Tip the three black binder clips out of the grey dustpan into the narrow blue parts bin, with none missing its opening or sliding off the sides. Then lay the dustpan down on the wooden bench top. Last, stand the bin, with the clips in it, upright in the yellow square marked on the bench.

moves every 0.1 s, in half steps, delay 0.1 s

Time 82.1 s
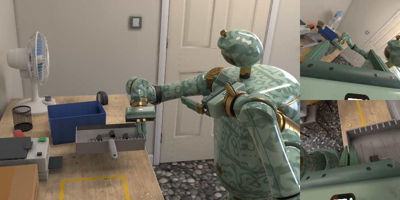C523 R500654523514573433402499479003e511646623 L538583474450506586579462549110e595642405

R453446544499494502500
R439470557498492501500
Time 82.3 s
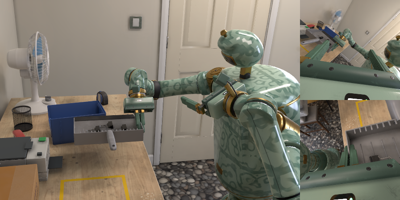C523 R498646526515574434403499477003e509640623 L538583474450506586579462549110e595642405

R433486563496490501500
R430494565495492503500
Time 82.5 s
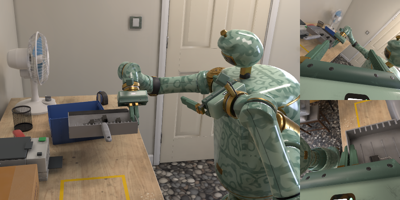C523 R491643531517573434404499474003e509637626 L538583474450506586579462549110e595642405

R433498563497492503500
R439498557498492501500
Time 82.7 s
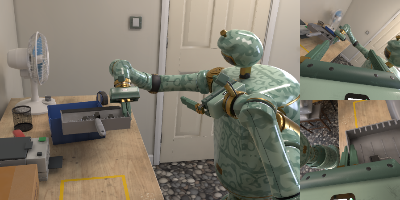C523 R484643538520571433405499470003e510635628 L538583474450506586579462549110e595642405

R453498544
R469498528499498504500
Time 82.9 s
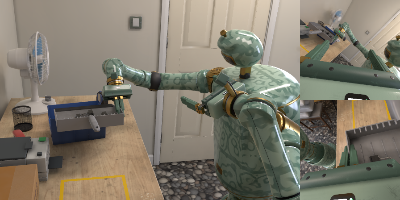C523 R477643544523571433406499467003e510632630 L538583474450506586579462549110e595642405

R485498514
hold
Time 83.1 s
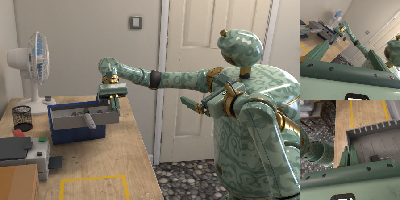C523 R472643548523570433406499466003e510631630 L538583474450507586579462549110e595642405

hold
hold
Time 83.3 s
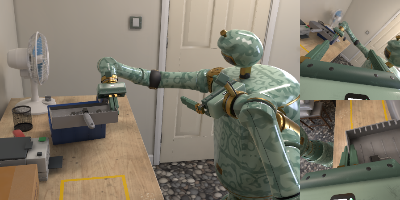C523 R472643548523571433406499466003e510631630 L538583474450506586579462549110e595642405

hold
R499490502494500500500
R499480502489500497500
